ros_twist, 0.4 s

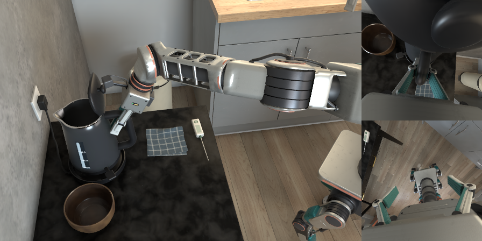R 346 11 1182, -1 0 -100, 0 -100 0, 144. L 759 641 925, 36 32 -88, 65 -76 -1, 15. Camera 178 1083 1690, 42 -54 -73, -80 -60 -1

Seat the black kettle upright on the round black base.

right_twist: {linear: {x: 0.000, y: 0.000, z: 0.000}, angular: {x: 0.00, y: 0.00, z: 0.00}}
right_gripper: {position: 0.144}
left_twist: {linear: {x: -0.003, y: -0.001, z: -0.030}, angular: {x: 0.01, y: -0.02, z: 0.00}}
left_gripper: {position: 0.000}
